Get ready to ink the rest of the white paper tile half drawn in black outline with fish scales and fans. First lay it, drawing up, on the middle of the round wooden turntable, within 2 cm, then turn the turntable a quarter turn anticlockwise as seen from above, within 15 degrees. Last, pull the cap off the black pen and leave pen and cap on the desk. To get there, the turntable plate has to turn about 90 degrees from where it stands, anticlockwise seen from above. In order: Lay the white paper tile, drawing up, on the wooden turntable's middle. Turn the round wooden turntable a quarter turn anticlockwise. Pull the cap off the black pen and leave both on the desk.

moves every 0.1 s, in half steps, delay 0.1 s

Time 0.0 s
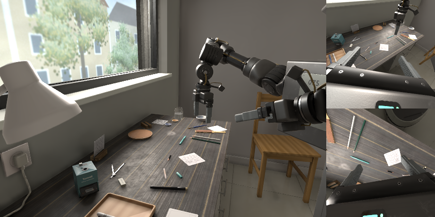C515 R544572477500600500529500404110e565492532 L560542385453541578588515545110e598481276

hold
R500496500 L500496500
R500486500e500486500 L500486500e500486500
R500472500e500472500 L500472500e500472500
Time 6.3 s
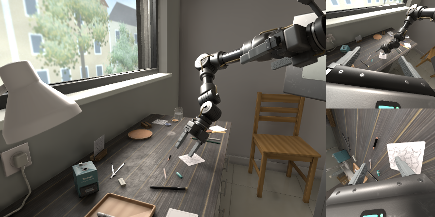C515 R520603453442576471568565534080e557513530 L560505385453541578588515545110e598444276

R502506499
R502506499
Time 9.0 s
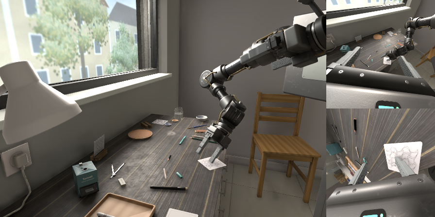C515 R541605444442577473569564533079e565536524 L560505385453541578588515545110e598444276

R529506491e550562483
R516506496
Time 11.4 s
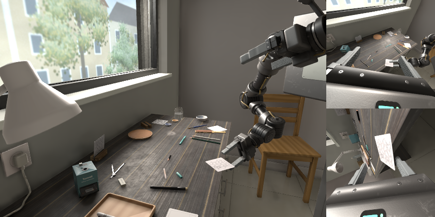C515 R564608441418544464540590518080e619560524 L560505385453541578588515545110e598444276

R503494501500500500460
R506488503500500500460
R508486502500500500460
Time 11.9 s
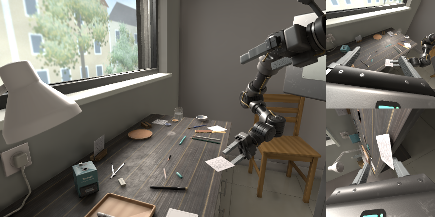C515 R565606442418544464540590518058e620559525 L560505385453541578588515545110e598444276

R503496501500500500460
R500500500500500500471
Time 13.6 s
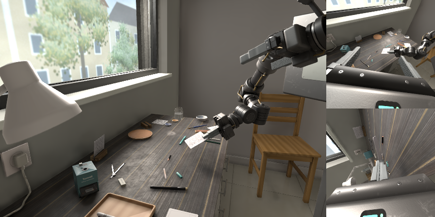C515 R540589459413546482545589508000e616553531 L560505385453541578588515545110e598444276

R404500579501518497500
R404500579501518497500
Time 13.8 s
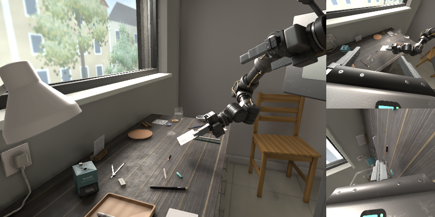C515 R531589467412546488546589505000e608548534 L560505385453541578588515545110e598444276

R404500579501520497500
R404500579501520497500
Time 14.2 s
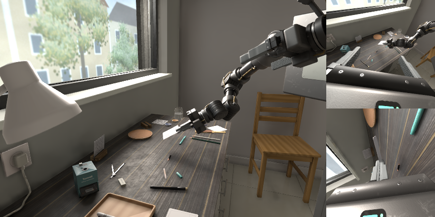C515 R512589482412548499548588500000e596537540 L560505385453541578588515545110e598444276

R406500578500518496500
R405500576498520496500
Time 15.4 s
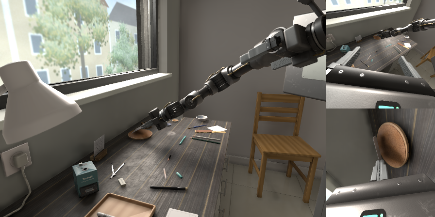C515 R469598517417551522550586486000e579536533 L560505385453541578588515545110e598444276

hold
R500500500
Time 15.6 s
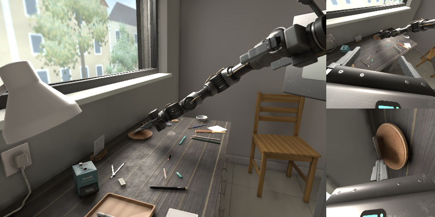C515 R468599517417552522550586487000e578537532 L560505385453541578588515545110e598444276

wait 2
R500500500500500500524
hold
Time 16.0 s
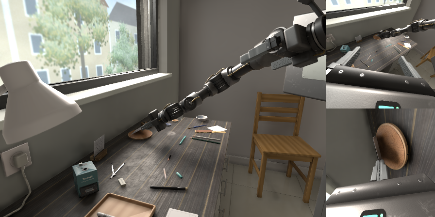C515 R468599517417552522550586487000e578537532 L560505385453541578588515545110e598444276

hold
hold
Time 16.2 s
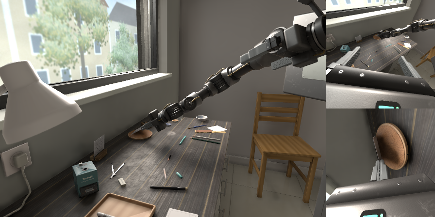C515 R468599517417552522550586487006e578537532 L560505385453541578588515545110e598444276

hold
hold
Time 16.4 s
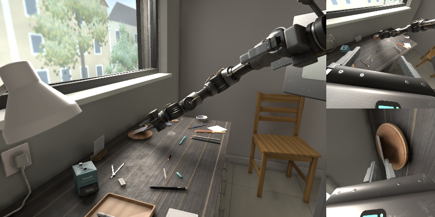C515 R468599517417552522550586487024e578537532 L560505385453541578588515545110e598444276

R502502499498500496500
R505506497497500490500
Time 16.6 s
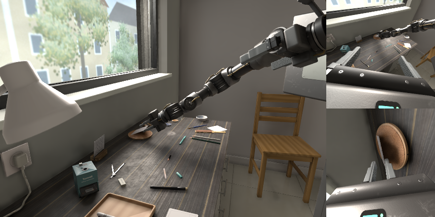C515 R468599517417552522550586487024e578537532 L560505385453541578588515545110e598444276

R510512497495500482500
R517518498492500472500
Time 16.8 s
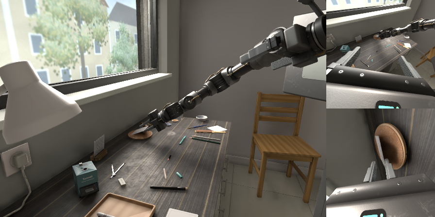C515 R468600517419554521552584486024e578537532 L560505385453541578588515545110e598444276

R526520497492500468500
R534518495492500468500
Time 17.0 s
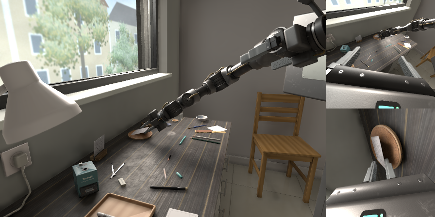C515 R470602516425563520561578484024e577535533 L560505385453541578588515545110e598444276

R529512496491504475500
R513500502486510482500e486488499
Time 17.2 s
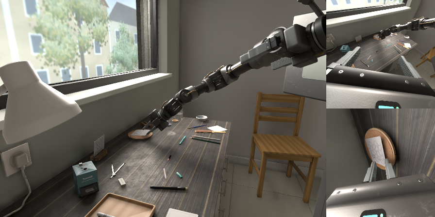C515 R474603516432571518568571482024e576534533 L560505385453541578588515545110e598444276

R493496504482516492500
R477496503478522498500
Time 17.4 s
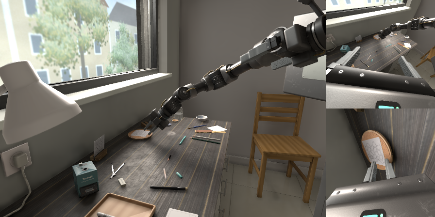C515 R475603516436575517571566476024e575533533 L560505385453541578588515545110e598444276

R473502501479526502500
R471500502477526503500
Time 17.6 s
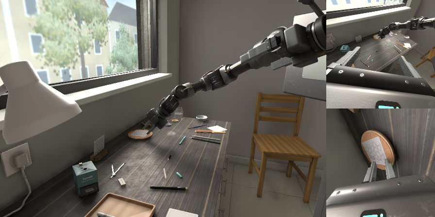C515 R472603516437576517569564466024e574533532 L560505385453541578588515545110e598444276

R476500502481522503500
R482498500486516503500
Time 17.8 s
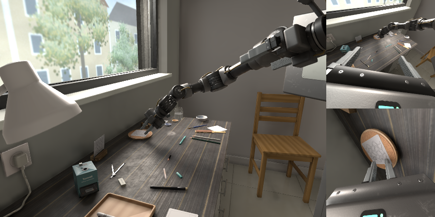C515 R469603517438577516564562455024e572535530 L560505385453541578588515545110e598444276

R488498499492510502500
hold
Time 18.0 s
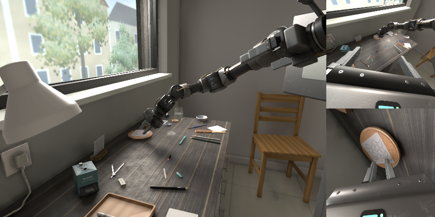C515 R468603517438577516562561450024e571536528 L560505385453541578588515545110e598444276

hold
hold
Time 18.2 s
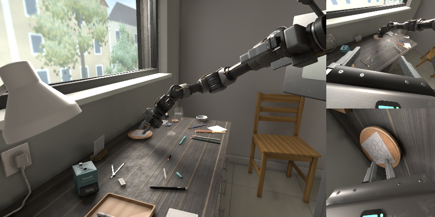C515 R467603517438577516561560448024e570537527 L560505385453541578588515545110e598444276

hold
R500502500
R498504501
R498506501
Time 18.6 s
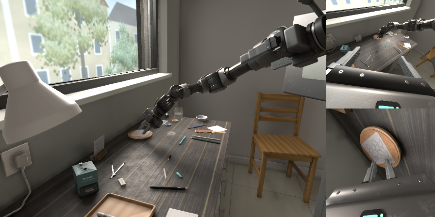C515 R467603517438577516561560449024e570537527 L560505385453541578588515545110e598444276

R498506501
R498506501
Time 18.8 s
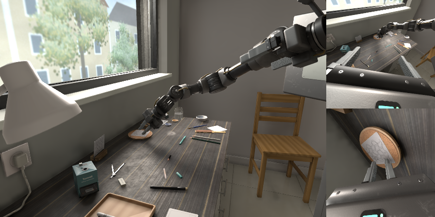C515 R467604517438577516561560448024e570537527 L560505385453541578588515545110e598444276

hold
R499504498
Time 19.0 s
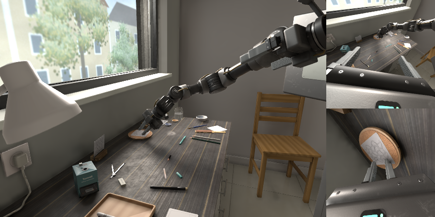C515 R467605517438577516561560448024e570537527 L560505385453541578588515545110e598444276

R499506498
hold
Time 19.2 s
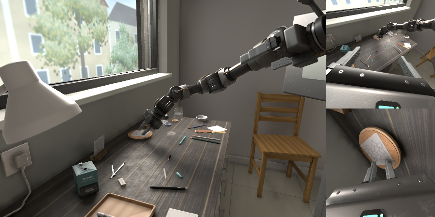C515 R467605517438577516561560448024e570537527 L560505385453541578588515545110e598444276

R500498500
hold
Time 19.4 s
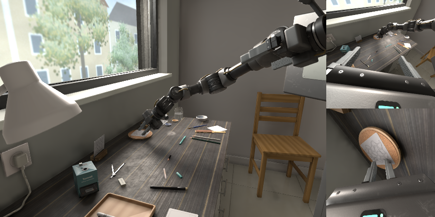C515 R467605517438577516561560449024e570538526 L560505385453541578588515545110e598444276

hold
hold
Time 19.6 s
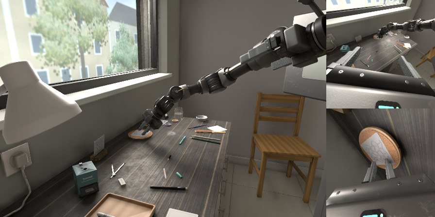C515 R467605517438577516561560449024e570537527 L560505385453541578588515545110e598444276

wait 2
R502502499
R502504499
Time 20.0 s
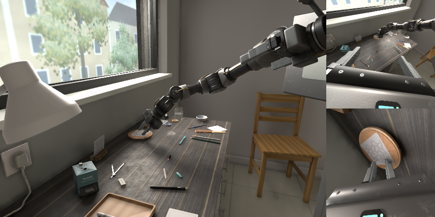C515 R467605517438577516561560449024e570537527 L560505385453541578588515545110e598444276

R504502503
R506502508
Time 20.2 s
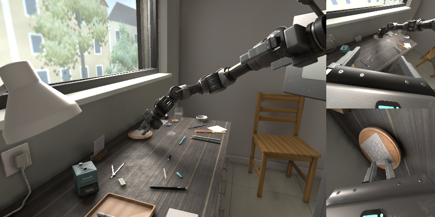C515 R467605517438577516561560449024e570537527 L560505385453541578588515545110e598444276

R511502517
R513502525
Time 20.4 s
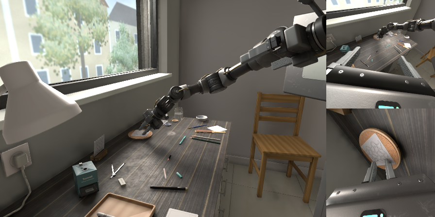C515 R468605518438577516561560449024e570537527 L560505385453541578588515545110e598444276

R513502534
R506504537
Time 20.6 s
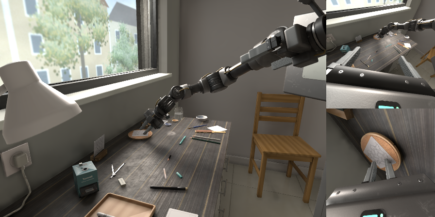C515 R469605520438577516561560449024e572537528 L560505385453541578588515545110e598444276

R500504538
R495504537
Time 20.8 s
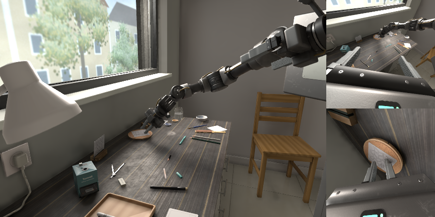C515 R470605523438577516561560449024e572536530 L560505385453541578588515545110e598444276

R490502532
R487502527
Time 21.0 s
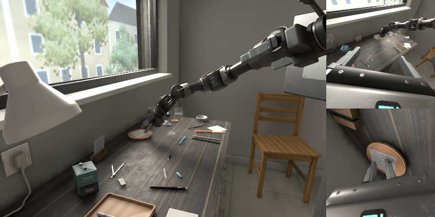C515 R469605527438577516561560449024e572535530 L560505385453541578588515545110e598444276

R488502520
R490502512
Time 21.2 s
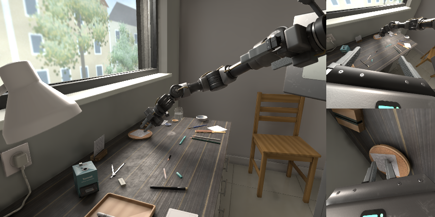C515 R468605529438577516561560449024e572534530 L560505385453541578588515545110e598444276

hold
R497502504
